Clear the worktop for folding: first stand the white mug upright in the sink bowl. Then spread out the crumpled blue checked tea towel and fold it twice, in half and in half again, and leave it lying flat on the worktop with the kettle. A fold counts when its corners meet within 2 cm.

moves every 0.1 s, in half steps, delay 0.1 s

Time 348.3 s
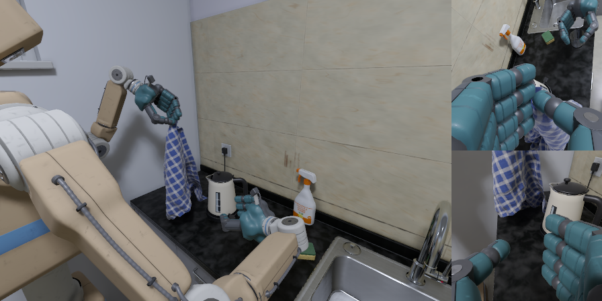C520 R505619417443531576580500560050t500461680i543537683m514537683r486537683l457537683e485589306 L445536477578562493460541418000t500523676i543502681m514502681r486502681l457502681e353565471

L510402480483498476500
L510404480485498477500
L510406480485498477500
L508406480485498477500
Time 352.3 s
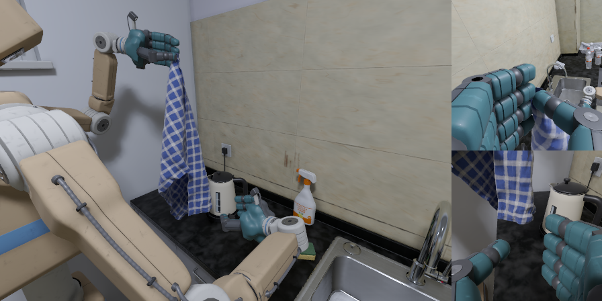C520 R505619417443531576580500560050t500461680i543537683m514537683r486537683l457537683e485589306 L453481466596521483478525406000t500523676i543502681m514502681r486502681l457502681e355542480

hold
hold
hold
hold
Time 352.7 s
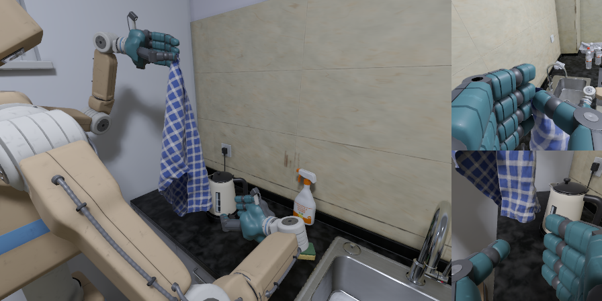C520 R505619417443531576580500560050t500461680i543537683m514537683r486537683l457537683e485589306 L453481466596521483478525406000t500523676i543502681m514502681r486502681l457502681e355542480

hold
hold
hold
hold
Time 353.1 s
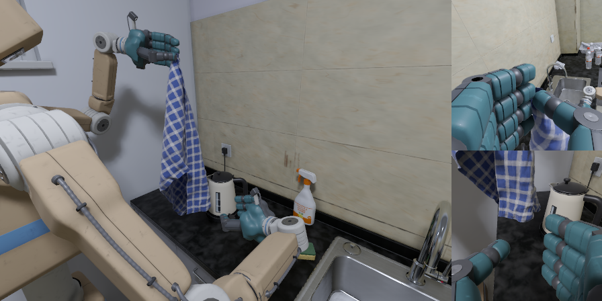C520 R505619417443531576580500560050t500461680i543537683m514537683r486537683l457537683e485589306 L453481466596521483478525406000t500523676i543502681m514502681r486502681l457502681e355542480

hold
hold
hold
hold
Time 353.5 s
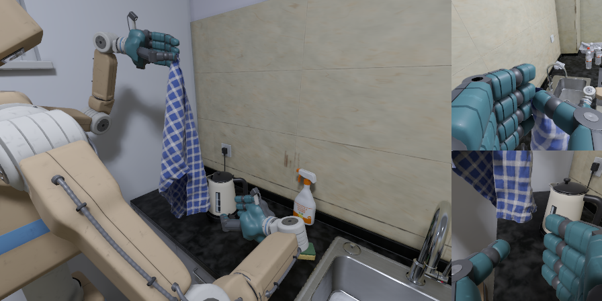C520 R505619417443531576580500560050t500461680i543537683m514537683r486537683l457537683e485589306 L453481466596521483478525406000t500523676i543502681m514502681r486502681l457502681e355542480

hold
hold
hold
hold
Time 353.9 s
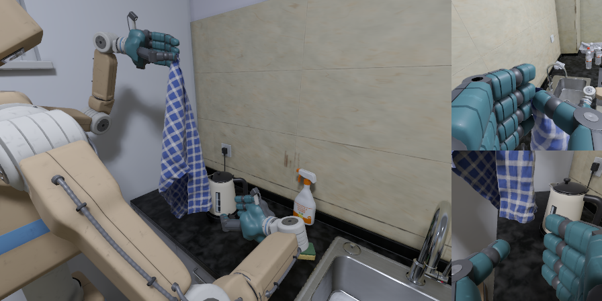C520 R505619417443531576580500560050t500461680i543537683m514537683r486537683l457537683e485589306 L453481466596521483478525406000t500523676i543502681m514502681r486502681l457502681e355542480

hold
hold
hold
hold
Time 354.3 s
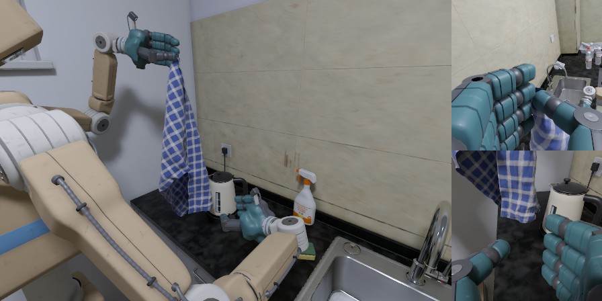C520 R505619417443531576580500560050t500461680i543537683m514537683r486537683l457537683e485589306 L453481466596521483478525406000t500523676i543502681m514502681r486502681l457502681e355542480

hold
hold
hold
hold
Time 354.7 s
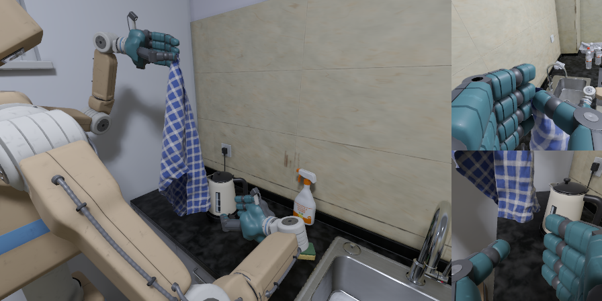C520 R505619417443531576580500560050t500461680i543537683m514537683r486537683l457537683e485589306 L453481466596521483478525406000t500523676i543502681m514502681r486502681l457502681e355542480

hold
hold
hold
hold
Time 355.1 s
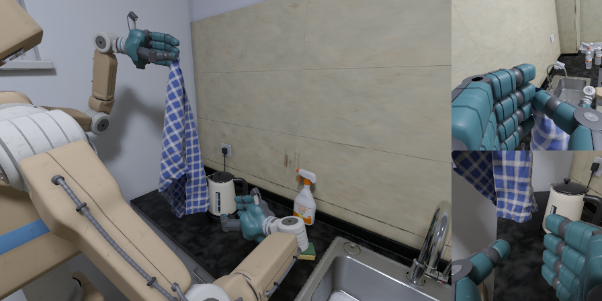C520 R505619417443531576580500560050t500461680i543537683m514537683r486537683l457537683e485589306 L453481466596521483478525406000t500523676i543502681m514502681r486502681l457502681e355542480

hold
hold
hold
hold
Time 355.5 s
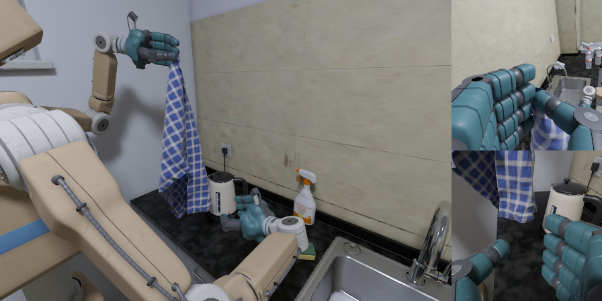C520 R505619417443531576580500560050t500461680i543537683m514537683r486537683l457537683e485589306 L453481466596521483478525406000t500523676i543502681m514502681r486502681l457502681e355542480

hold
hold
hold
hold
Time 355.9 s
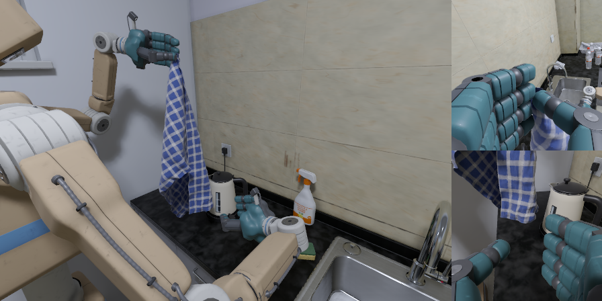C520 R505619417443531576580500560050t500461680i543537683m514537683r486537683l457537683e485589306 L453481466596521483478525406000t500523676i543502681m514502681r486502681l457502681e355542480

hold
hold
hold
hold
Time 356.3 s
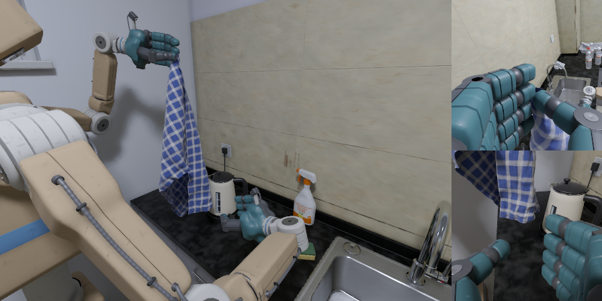C520 R505619417443531576580500560050t500461680i543537683m514537683r486537683l457537683e485589306 L453481466596521483478525406000t500523676i543502681m514502681r486502681l457502681e355542480

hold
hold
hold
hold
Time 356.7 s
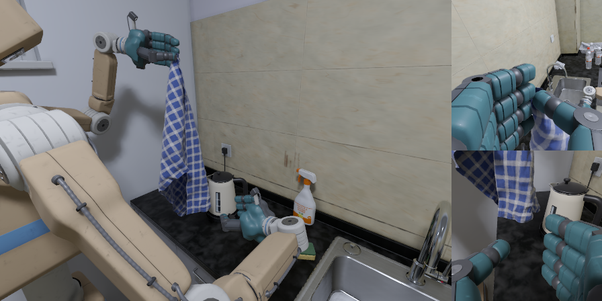C520 R505619417443531576580500560050t500461680i543537683m514537683r486537683l457537683e485589306 L453481466596521483478525406000t500523676i543502681m514502681r486502681l457502681e355542480

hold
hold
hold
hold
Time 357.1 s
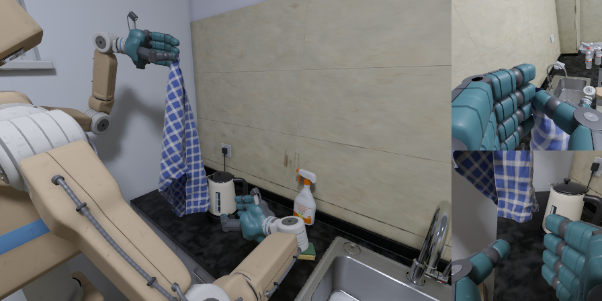C520 R505619417443531576580500560050t500461680i543537683m514537683r486537683l457537683e485589306 L453481466596521483478525406000t500523676i543502681m514502681r486502681l457502681e355542480

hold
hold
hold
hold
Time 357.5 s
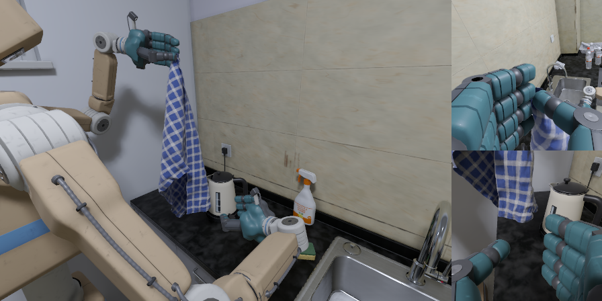C520 R505619417443531576580500560050t500461680i543537683m514537683r486537683l457537683e485589306 L453481466596521483478525406000t500523676i543502681m514502681r486502681l457502681e355542480

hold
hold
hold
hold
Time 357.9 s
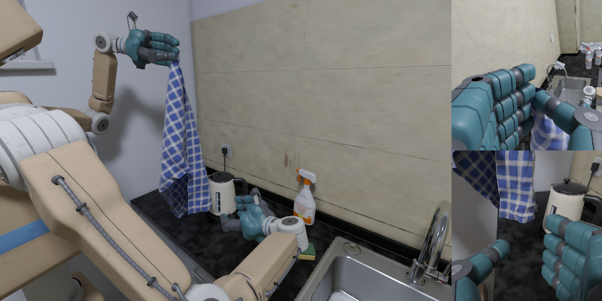C520 R505619417443531576580500560050t500461680i543537683m514537683r486537683l457537683e485589306 L453481466596521483478525406000t500523676i543502681m514502681r486502681l457502681e355542480

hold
R493498496502504501500 L503496495500498500500
R488498494504510500500 L510494489500494500500
R483500489508518502500 L518490482501490498500
R477500484510524503500 L523490478501488498500
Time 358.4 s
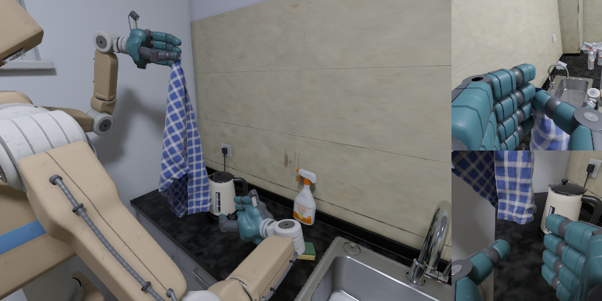C520 R503620416449528581584499554050t500461680i543537683m514537683r486537683l457537683e482590300 L456481464597520487482526405000t500523676i543502681m514502681r486502681l457502681e361542478

R472500481513530502500 L524490479499486497500
R471500483513532502500 L523490481499486497500
R470500485513532505500 L523490482500488500500
R472502485513530505500 L525490481500488500500
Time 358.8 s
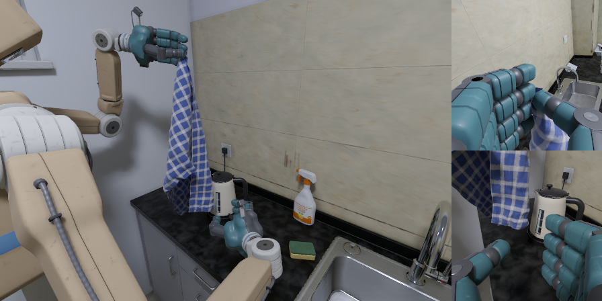C520 R498620413469519593595497532050t500461680i543537683m514537683r486537683l457537683e468593286 L463479460598519496491526404000t500523676i543502681m514502681r486502681l457502681e374544473

R472502485514530503500 L527492482499486497500
R470502485514532503500 L526490480499486497500
R470502485513532505500 L524490479501488498500
R470500485512530504500 L523490481501488498500
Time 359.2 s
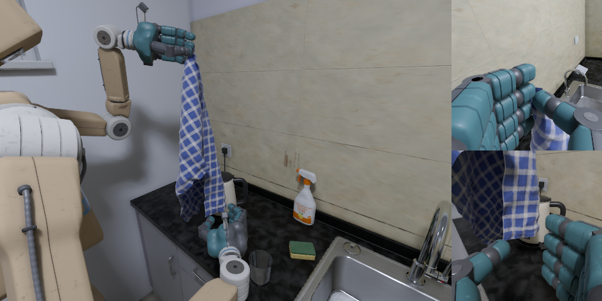C520 R493621410492509599600498508050t500461680i543537683m514537683r486537683l457537683e448597279 L469478456598518506501525403000t500522676i543502681m514502681r486502681l457502681e387545463

R472500485512528504500 L525490481500486500500
R473500486512526504500 L525492481500486500500
R480500490508520502500 L522492484501490498500
R487498495504512500500 L515492488501492498500
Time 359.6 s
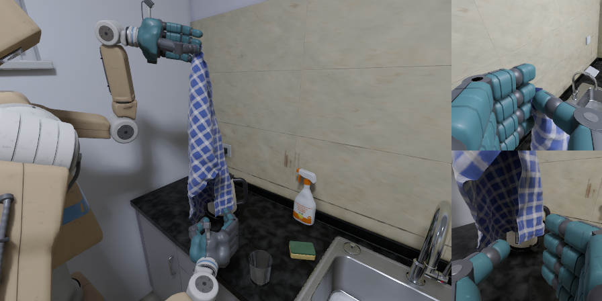C520 R488622407512501599599500488050t500461680i543537683m514537683r486537683l457537683e429599279 L476477452597518515510526404000t500522676i543502681m514502681r486502681l457502681e399545452

R492498498503506499500
hold
hold
hold
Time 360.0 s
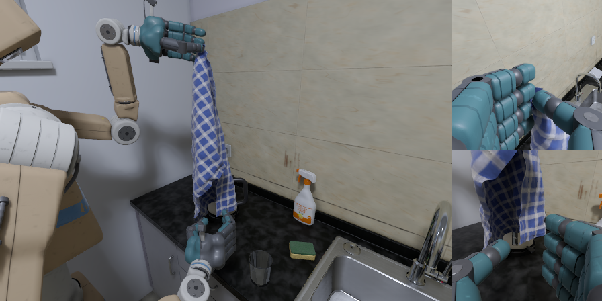C520 R488622407515500599599500485050t500461680i543537683m514537683r486537683l457537683e426600280 L477477452597518517512526404000t500522676i543502681m514502681r486502681l457502681e401545450

hold
L497496496
hold
hold
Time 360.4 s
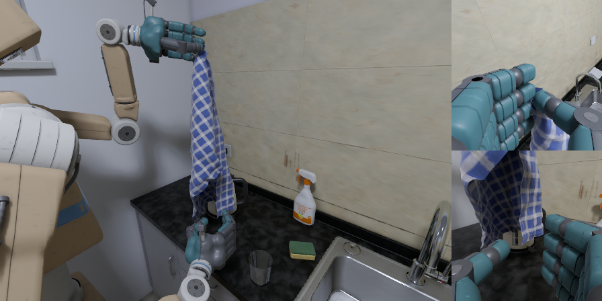C520 R488622406514500599599500486050t500461680i543537683m514537683r486537683l457537683e426599280 L477477451597517517512526404000t500522676i543502681m514502681r486502681l457502681e401545449

hold
hold
hold
hold
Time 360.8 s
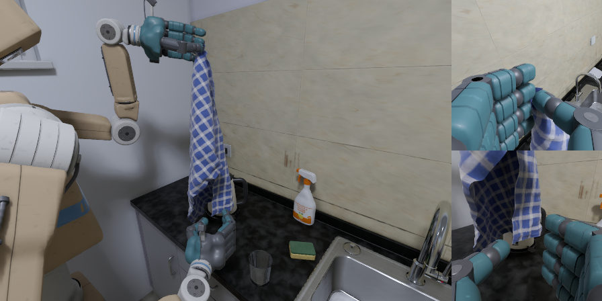C520 R488622407514500599599500486050t500461680i543537683m514537683r486537683l457537683e426600280 L477477451597517517512526404000t500522676i543502681m514502681r486502681l457502681e401545449

hold
hold
hold
hold
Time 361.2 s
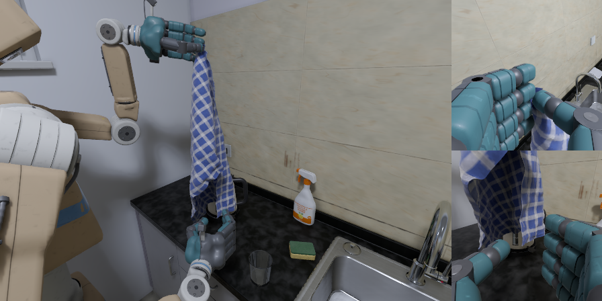C520 R488622407514500599599500486050t500461680i543537683m514537683r486537683l457537683e426600280 L477477451597517517512526404000t500522676i543502681m514502681r486502681l457502681e401545449

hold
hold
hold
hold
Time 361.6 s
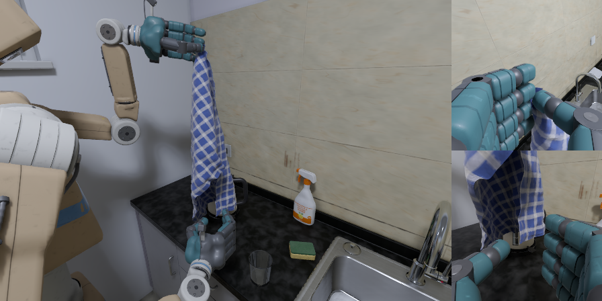C520 R488622407514500599599500486050t500461680i543537683m514537683r486537683l457537683e426600280 L477477451597517517512526404000t500522676i543502681m514502681r486502681l457502681e401545449

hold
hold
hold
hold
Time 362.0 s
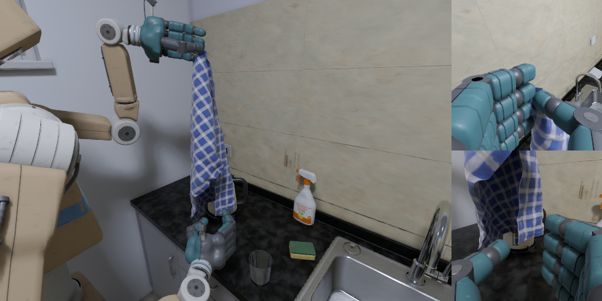C520 R488622407514500599599500486050t500461680i543537683m514537683r486537683l457537683e426599280 L477477451597517517512526404000t500522676i543502681m514502681r486502681l457502681e401545449

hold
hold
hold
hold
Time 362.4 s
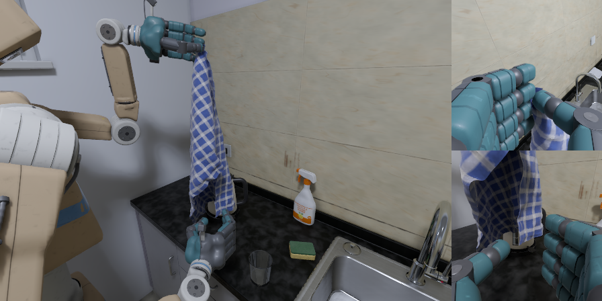C520 R488622407514500599599500486050t500461680i543537683m514537683r486537683l457537683e426599280 L477477451597517517512526404000t500522676i543502681m514502681r486502681l457502681e401545449

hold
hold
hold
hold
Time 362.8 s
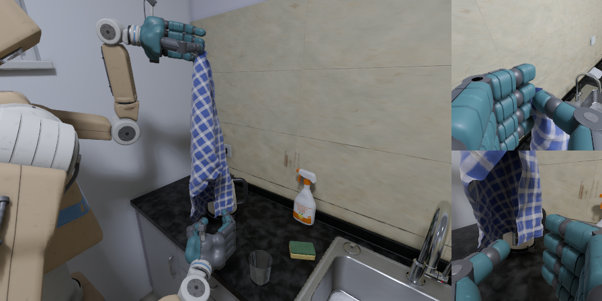C520 R488622407514500599599500486050t500461680i543537683m514537683r486537683l457537683e426600280 L477477451597517517512526404000t500522676i543502681m514502681r486502681l457502681e401545449

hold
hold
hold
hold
